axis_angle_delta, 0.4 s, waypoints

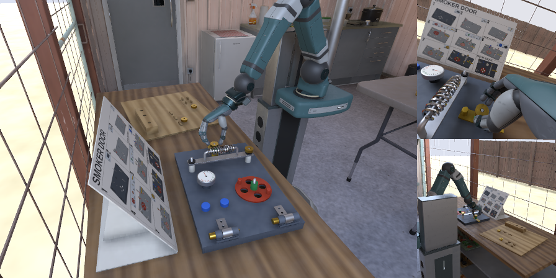R 210 -511 79, 39 -10 -92, -26 -97 0, 30, tips 15 24 124, 24 69 125, 7 69 125. Base. Camera 943 -788 581, -80 28 -53, 32 95 1

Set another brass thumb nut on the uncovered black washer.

position: -3.5 -0.1 5.3; rotation: -0.44 0.03 0.90 0.3; gripper: 3.6; thumb: 0.0 -0.3 0.0; index: 0.0 0.3 0.0; middle: 0.0 0.3 0.0
base: 0.0 0.0 0.0
